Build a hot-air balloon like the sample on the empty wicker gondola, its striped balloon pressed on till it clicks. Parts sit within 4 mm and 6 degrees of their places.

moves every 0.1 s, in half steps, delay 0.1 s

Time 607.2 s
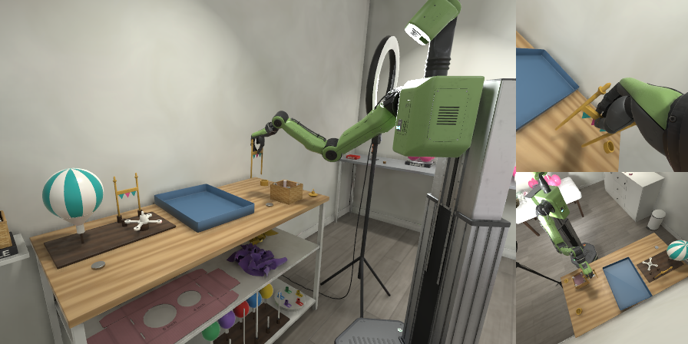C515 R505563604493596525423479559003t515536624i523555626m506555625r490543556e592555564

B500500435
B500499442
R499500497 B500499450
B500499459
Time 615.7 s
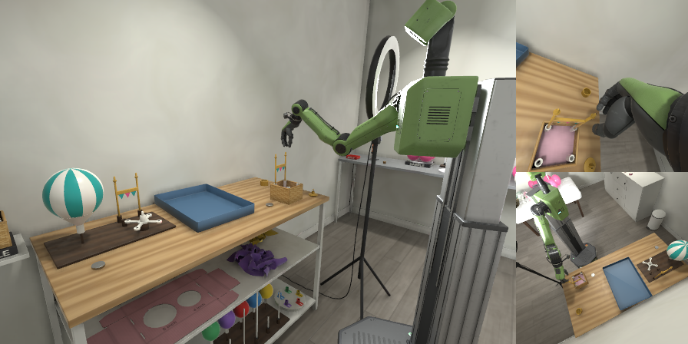C515 R541558617506600496462506592028t515525625i524569626m506569626r490540566e604549574

hold
hold
B500500501
B500500509
B500500523
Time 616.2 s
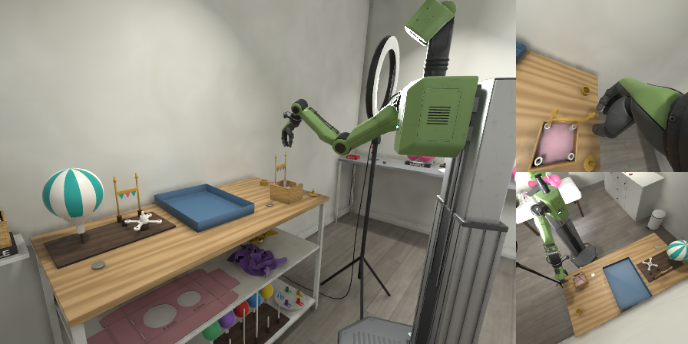C515 R541557617506600496463506593028t515525625i524569626m506569626r490540566e603549573

R497500498 B500500541
B500500556
R496500495 B500500567
B500500572
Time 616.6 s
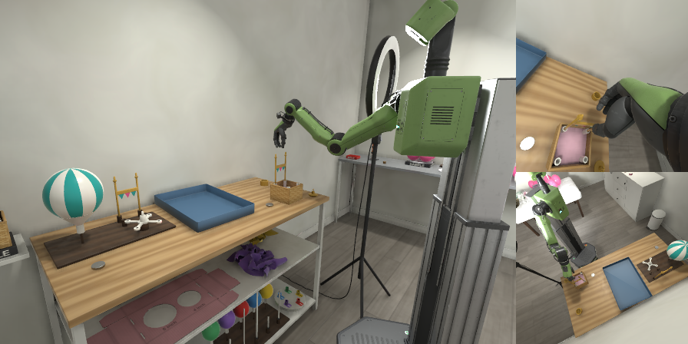C515 R523557602506600497451506587028t515525625i524569626m506569626r490540566e589549565

B500500573
B500500569
R500500500 B500500560
R500500500 B500500548
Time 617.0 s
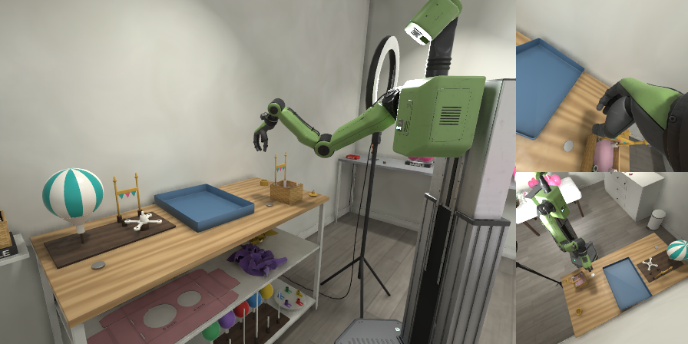C515 R500557574507600498435506575028t515525625i524569626m506569626r490540566e572549551

B500500532
R502500501 B501500515
R502500504 B505500505
B513500506
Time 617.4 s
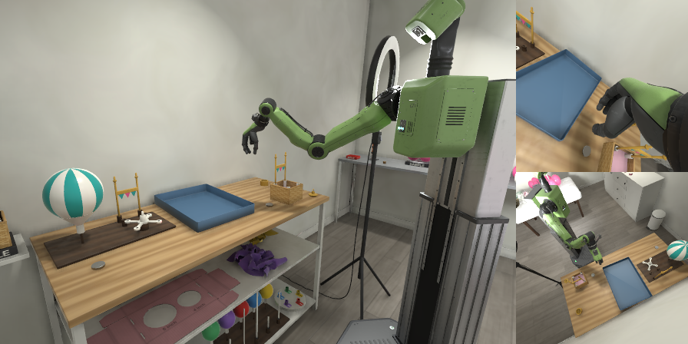C515 R492558561507600499429506570028t515525625i524569626m506569626r490540566e567549546

R497500501 B523500513
B533501521
B542501527
R495502497 B551501531
